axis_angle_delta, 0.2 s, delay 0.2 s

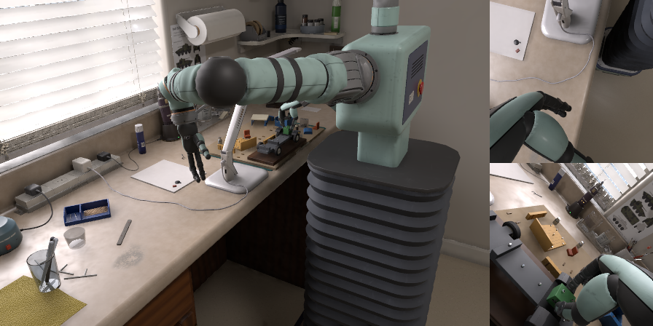R 351 -162 77, 2 -1 -100, 100 -2 2, 9, tips 13 24 104, 13 53 105, 5 38 53. L 300 398 171, -71 41 -57, -49 29 82, 81, tips 13 10 103, 18 -89 104, 3 -90 105. Base. Camera -273 1112 612, 49 -76 -43, -85 -52 -4

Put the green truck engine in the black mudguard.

right position: 0.0 0.0 -0.6; gripper: 0.0; thumb: 0.2 2.2 -0.9; index: 0.4 -2.2 -0.9; middle: 0.0 0.0 0.1
base: 0.0 0.0 0.0
